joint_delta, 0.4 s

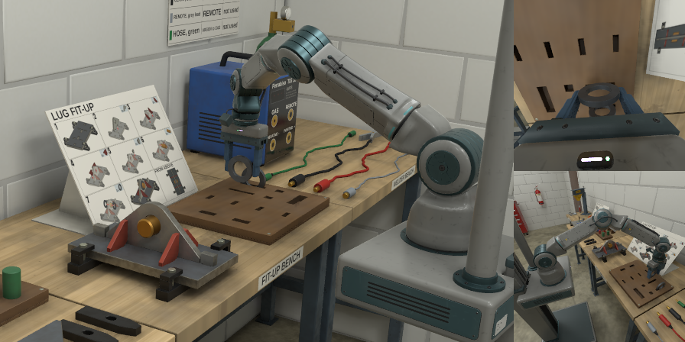R joints -4 62 -40 67 39 64 45, 688 -177 906, 1 -1 -100, 99 15 0, 69. Torso joints 549. Base. Camera -546 1505 1524, 55 -78 -29, -80 -59 6

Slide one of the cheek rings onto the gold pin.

R362428472645501453542490 B500500500
